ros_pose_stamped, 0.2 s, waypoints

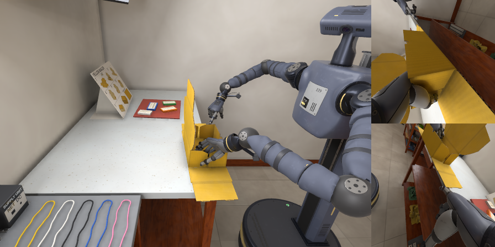R 426 -380 776, 1 1 -100, 63 78 1, 96, tips 17 -31 114, 27 143 97, 5 29 88, -9 26 87, -19 30 95. L 568 117 824, 69 15 -71, -13 99 8, 13, tips 13 -39 124, 20 -82 129, 8 -52 122, -12 -65 121, -28 -75 109. Base. Camera 685 814 1326, -5 -90 -43, -100 4 4
right_pose: {position: {x: 0.4258, y: -0.3798, z: 0.7760}, orientation: {x: 0.331, y: 0.944, z: 0.004, w: 0.002}}
right_gripper: {position: 0.0960}
right_thumb: {thumb_x: 0.0173, thumb_y: -0.0312, thumb_z: 0.1140}
right_index: {index_x: 0.0268, index_y: 0.1432, index_z: 0.0969}
right_middle: {middle_x: 0.0050, middle_y: 0.0288, middle_z: 0.0880}
right_ring: {ring_x: -0.0086, ring_y: 0.0264, ring_z: 0.0874}
right_little: {little_x: -0.0191, little_y: 0.0304, little_z: 0.0948}
left_pose: {position: {x: 0.5679, y: 0.1167, z: 0.8243}, orientation: {x: -0.046, y: 0.923, z: 0.063, w: 0.376}}
left_gripper: {position: 0.0128}
left_thumb: {thumb_x: 0.0131, thumb_y: -0.0391, thumb_z: 0.1238}
left_index: {index_x: 0.0203, index_y: -0.0821, index_z: 0.1292}
left_middle: {middle_x: 0.0077, middle_y: -0.0516, middle_z: 0.1218}
left_ring: {ring_x: -0.0125, ring_y: -0.0652, ring_z: 0.1214}
left_little: {little_x: -0.0281, little_y: -0.0755, little_z: 0.1088}
base: {forward: 0.0000, left: 0.0000, turn_left: 0.000}

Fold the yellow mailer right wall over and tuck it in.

right_pose: {position: {x: 0.4442, y: -0.3718, z: 0.7479}, orientation: {x: 0.331, y: 0.943, z: 0.016, w: 0.007}}
right_index: {index_x: 0.0266, index_y: 0.1431, index_z: 0.0968}
right_middle: {middle_x: 0.0050, middle_y: 0.0278, middle_z: 0.0800}
right_ring: {ring_x: -0.0086, ring_y: 0.0244, ring_z: 0.0784}
right_little: {little_x: -0.0161, little_y: 0.0297, little_z: 0.0914}
left_pose: {position: {x: 0.5687, y: 0.1204, z: 0.8096}, orientation: {x: -0.047, y: 0.921, z: 0.066, w: 0.382}}
left_gripper: {position: 0.0000}
left_thumb: {thumb_x: 0.0174, thumb_y: -0.0569, thumb_z: 0.1166}
left_index: {index_x: 0.0178, index_y: -0.0872, index_z: 0.1282}
left_middle: {middle_x: 0.0055, middle_y: -0.0406, middle_z: 0.1161}
left_ring: {ring_x: -0.0125, ring_y: -0.0653, ring_z: 0.1213}
left_little: {little_x: -0.0280, little_y: -0.0755, little_z: 0.1088}
